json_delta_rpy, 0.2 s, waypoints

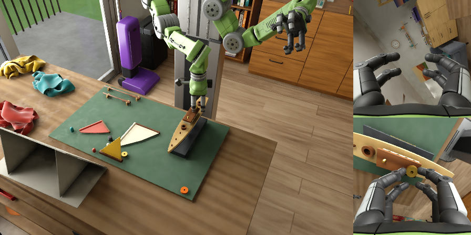R 409 220 155, -3 5 -100, -92 -38 1, 21, tips 18 -19 147, 18 18 147, -18 14 146, -18 -15 146. L 342 480 492, 100 0 -9, -8 50 -86, 46, tips 18 31 131, 18 -31 131, -18 -31 131, -18 31 131. Base. Camera 1243 534 935, -65 -32 -69, -45 89 1

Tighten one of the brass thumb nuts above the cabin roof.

{"right": {"position": {"x": 8.3, "y": 0.7, "z": -0.3}, "rotation": {"roll": 0.5, "pitch": 0.1, "yaw": -27.9}, "grip": 0.14, "thumb": {"thumb_x": 0.1, "thumb_y": 0.9, "thumb_z": 0.0}, "index": {"index_x": 0.0, "index_y": -2.4, "index_z": -0.3}, "middle": {"middle_x": 0.0, "middle_y": 0.2, "middle_z": 0.0}, "ring": {"ring_x": 0.0, "ring_y": -1.5, "ring_z": 0.6}}, "left": {"position": {"x": 0.3, "y": 0.2, "z": -0.2}, "thumb": {"thumb_x": 0.0, "thumb_y": 0.0, "thumb_z": 0.1}, "index": {"index_x": 0.0, "index_y": 0.1, "index_z": 0.1}, "middle": {"middle_x": 0.0, "middle_y": 0.4, "middle_z": -0.1}, "ring": {"ring_x": 0.0, "ring_y": 0.0, "ring_z": 0.1}}}
